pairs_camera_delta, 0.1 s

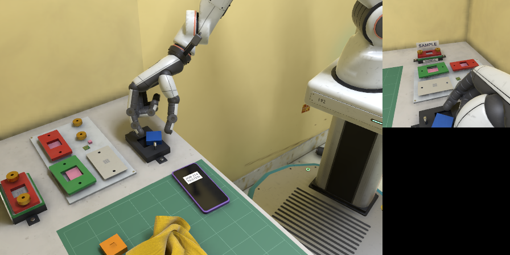R -97 1 987, 7 100 3, -99 8 -7, 31, tips 22 30 176, 22 103 178, 9 62 105, -14 57 94, -30 55 85. Camera 1449, 0 -80 -60

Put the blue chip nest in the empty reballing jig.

position x=+0 y=+0 z=+1 rotation rx=-0.6 ry=+0.1 rz=+0.3 grip=+1 thumb thumb_x=+0 thumb_y=+0 thumb_z=+0 index index_x=+0 index_y=+0 index_z=+0 middle middle_x=+0 middle_y=+0 middle_z=+0 ring ring_x=+0 ring_y=+0 ring_z=+0 little little_x=+0 little_y=+0 little_z=+0
